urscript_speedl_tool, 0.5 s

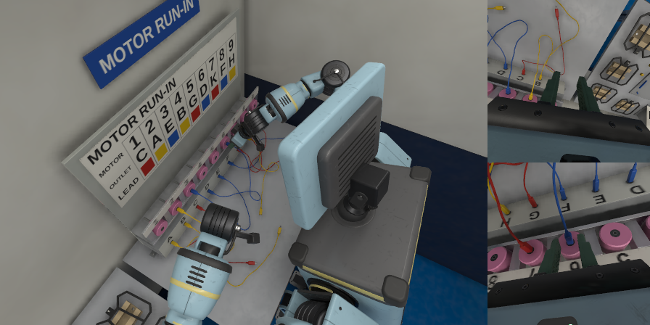R -49 889 710, -43 87 24, -48 0 -87, 30. L -74 766 231, -9 100 3, -35 0 -94, 30. Base. Camera 1910, 0 83 57, 100 1 0

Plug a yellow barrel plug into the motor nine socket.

speedl(in_tool([0.192, 0.039, -0.100, -0.29, 0.49, -0.76]), a=5) # right
rq_move(186) # right
speedl(in_tool([0.000, 0.000, 0.000, 0.00, 0.00, 0.00]), a=5) # left
rq_move(186) # left
set_base([0.000, 0.000, 0.000])
